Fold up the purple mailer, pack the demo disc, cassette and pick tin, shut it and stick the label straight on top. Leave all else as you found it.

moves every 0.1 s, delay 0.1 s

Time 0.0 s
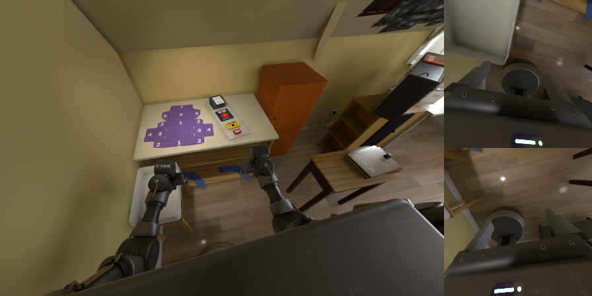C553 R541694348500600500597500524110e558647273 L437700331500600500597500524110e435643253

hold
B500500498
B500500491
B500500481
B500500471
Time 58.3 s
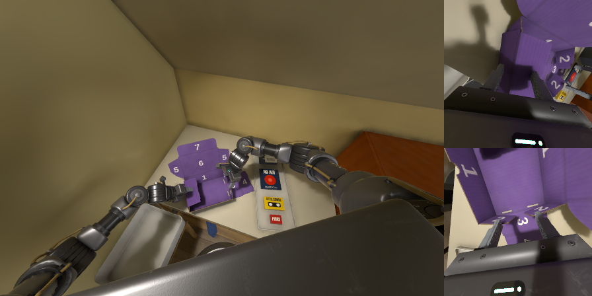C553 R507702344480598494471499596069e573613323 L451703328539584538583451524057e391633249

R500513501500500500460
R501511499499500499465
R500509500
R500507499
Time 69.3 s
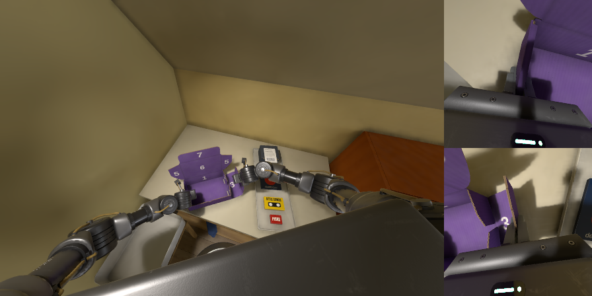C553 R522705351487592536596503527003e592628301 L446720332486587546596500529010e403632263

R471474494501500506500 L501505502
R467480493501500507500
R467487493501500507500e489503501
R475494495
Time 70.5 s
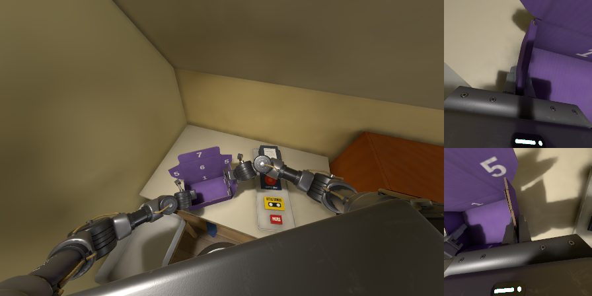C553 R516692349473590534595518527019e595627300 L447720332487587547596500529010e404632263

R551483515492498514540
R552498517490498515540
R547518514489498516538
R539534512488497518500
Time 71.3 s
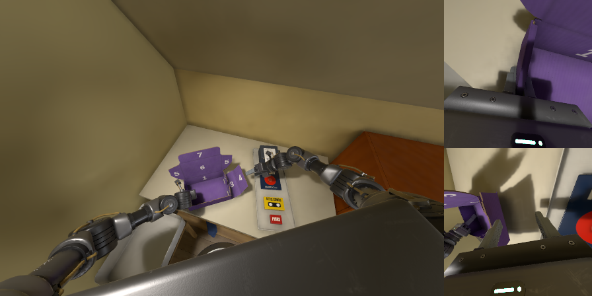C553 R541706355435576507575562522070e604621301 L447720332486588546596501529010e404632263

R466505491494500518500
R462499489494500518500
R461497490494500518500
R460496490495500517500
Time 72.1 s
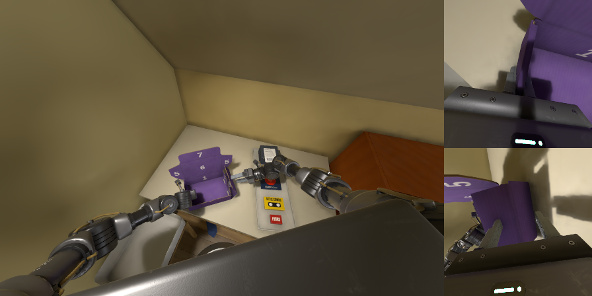C553 R513704348411545500545588513070e585629303 L447720332486588546596500529010e404632263

R468498491501500495500e501510485
R477500494504500487500
R487502497506500481485
R494503500506500478500
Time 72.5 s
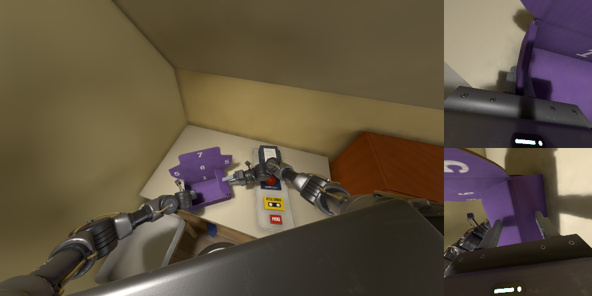C553 R503704345418557501556581517070e587632298 L447720332486588546596500529010e404632263

R498503501506500477500
R500503502506501477500
R501504502507501477500
R502505502507500477500
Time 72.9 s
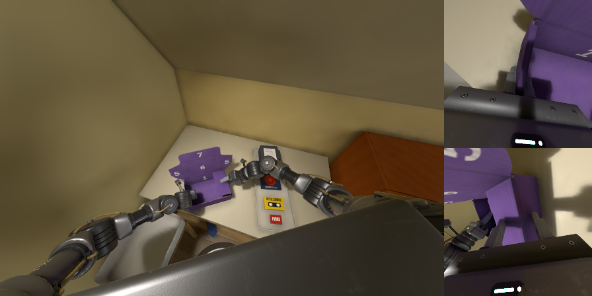C553 R503705345441581509580556523056e588632298 L447720332486588546596500529010e404632263

R503508502507500476500
R505512503506500476500
R505515503506500475500
R505516503507500474500
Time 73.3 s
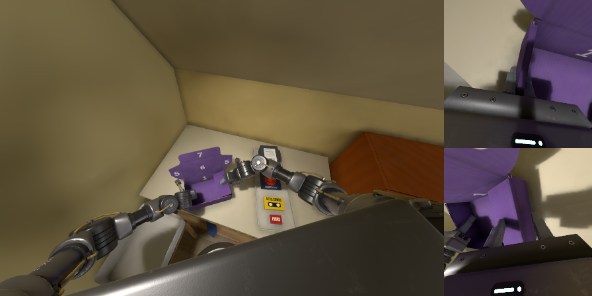C553 R505708345465593515592530526056e581632301 L447720332486588546596500529010e404632263

R502516505510500478485
R497517507515501485500e487502502
R493518510520502492500e496501501
R491518511522502497500e497500501
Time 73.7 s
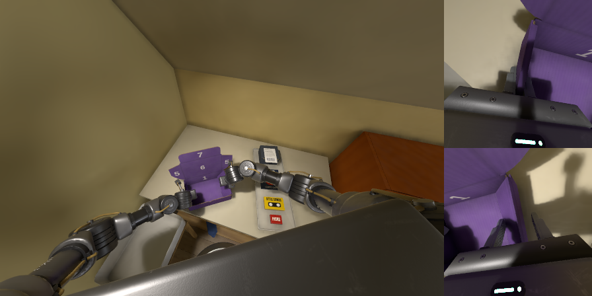C553 R504714347487594533596504528041e575632302 L447720332486588546596500529010e404632263

R493513510519501500467
R498507507511500501500
R502503504
R499503501
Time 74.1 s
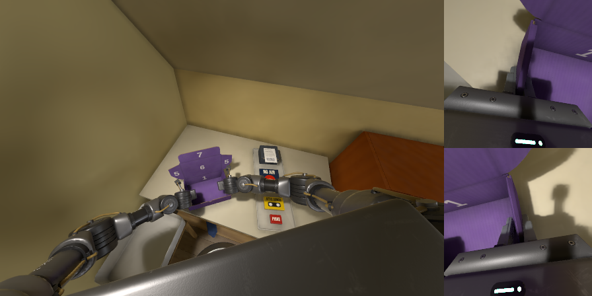C552 R503717350487587548596500528013e575632303 L446720332485587546596501529010e403632263

R499503501
R499503501
R500503501501500500495
R500503501500500500504
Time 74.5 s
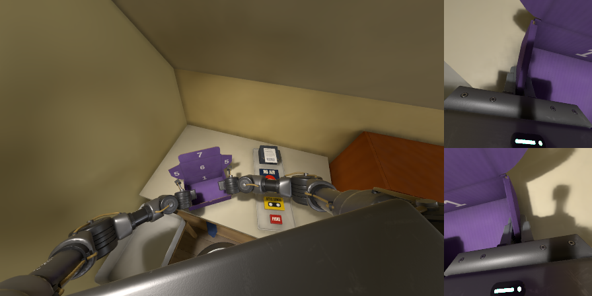C552 R504717350486587548596500528011e576632303 L447720332486587546596500529010e404632263

R499503501
R499503501500500500504
hold
hold
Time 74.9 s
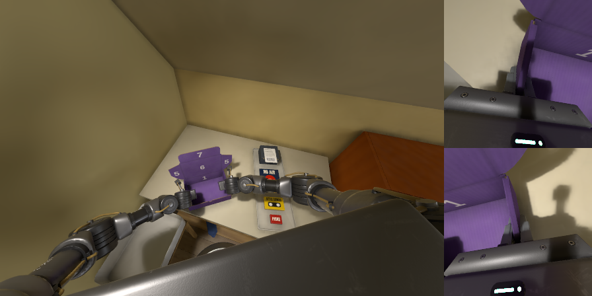C552 R504717350486587548596500528010e576632303 L447720332486587546596501529009e404632263

hold
R498502501
hold
hold
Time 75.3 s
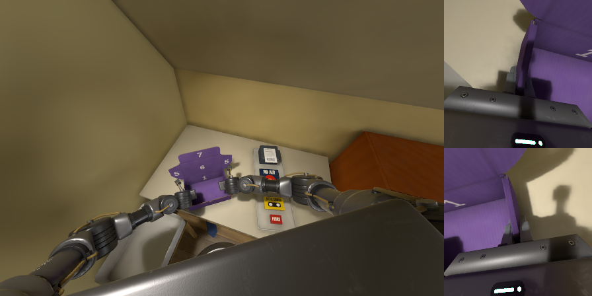C553 R504717350486586548596499528009e576632303 L447720332485587546596501529009e404632263

hold
R498502501
R498504501
R498508501
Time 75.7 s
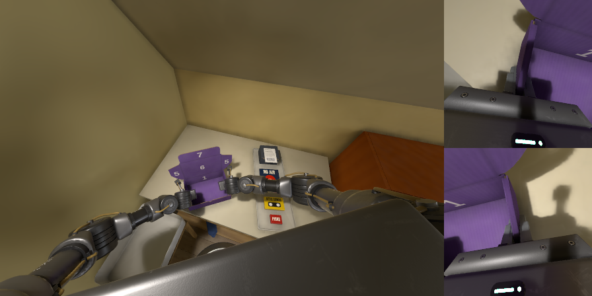C552 R504717350486586548596499528009e576632303 L446720332485587546596501529009e404632263

R498514501
R498521501
R498526501
R499530500
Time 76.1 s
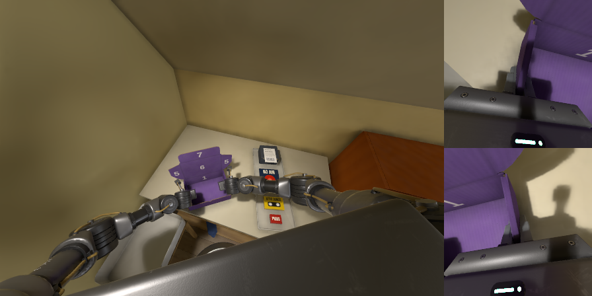C552 R504720351487587547596499528010e574633304 L446720333486587546596500529010e404633265

R499525501
R499503504499500500500 L499500503499500500500
hold
L499500504
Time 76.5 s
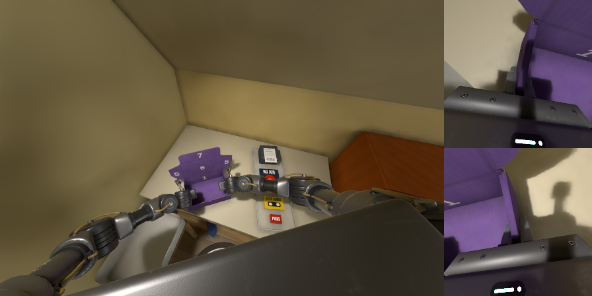C553 R504719350487588545596500528010e574633302 L446719332486588544596501529010e404632263

R500502501
R501501500 L501499500
L502499500502500500500
R501503500 L503501500503500500500
